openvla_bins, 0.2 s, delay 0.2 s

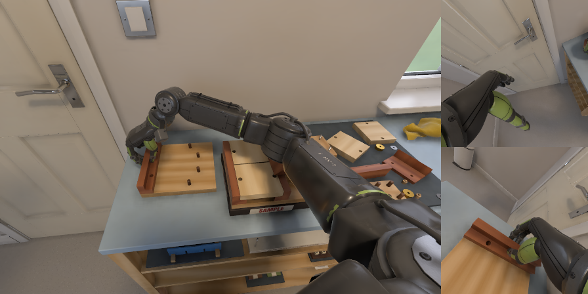R -232 38 626, -3 71 70, -100 4 -9, 12, tips 15 32 124, 26 60 125, 5 60 125, -10 43 56, -22 42 51. L -499 19 264, 0 73 69, 45 61 -65, 96, tips 15 12 123, 21 -106 124, 4 -106 125, -13 -107 122, -28 -104 102. Base. Camera 513, 0 -73 -69

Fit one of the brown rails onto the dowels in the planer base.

128 128 128 128 128 128 46 127 117 131 129 135 129 127 135 130 128 128 128 128 128 128 128 128 128 128 128 128 255 128 128 128 128 128 128 128 128 128 128 128 128 128 128 128 128 128 128
